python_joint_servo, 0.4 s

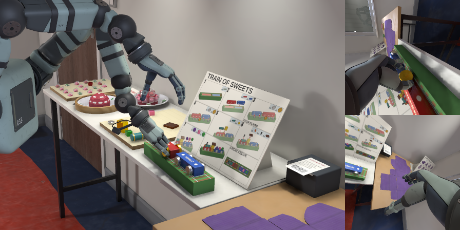R joints 152 11 49 88 55 -26 -14, 550 -89 328, 0 0 -100, 100 0 0, 81, tips 13 -10 103, 18 89 104, 3 90 105, -11 90 102. L joints 138 5 3 125 -12 34 -75, 516 170 69, 49 34 -80, -56 83 1, 20, tips 13 -17 105, 13 -62 106, 6 -37 57, -8 -35 50. Torso joints 624. Base. Camera 729 -1238 685, -12 94 -33, 99 13 1
right.servo_j([2.652, 0.194, 0.848, 1.529, 0.954, -0.450, -0.252])
right.gripper.move(0.081)
right.move_thumb(0.013, -0.010, 0.103)
right.move_index(0.018, 0.089, 0.104)
right.move_middle(0.003, 0.090, 0.105)
right.move_ring(-0.011, 0.090, 0.102)
left.servo_j([2.409, 0.091, 0.052, 2.187, -0.217, 0.590, -1.312])
left.gripper.move(0.020)
left.move_thumb(0.013, -0.017, 0.105)
left.move_index(0.013, -0.062, 0.106)
left.move_middle(0.006, -0.037, 0.057)
left.move_ring(-0.008, -0.035, 0.050)
torso.move(0.624)
base.move(0.000, 0.000, 0.000)

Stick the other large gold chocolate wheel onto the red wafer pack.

left.servo_j([2.403, 0.094, 0.048, 2.179, -0.221, 0.587, -1.318])
left.gripper.move(0.021)
left.move_thumb(0.013, -0.016, 0.105)
left.move_index(0.013, -0.062, 0.105)
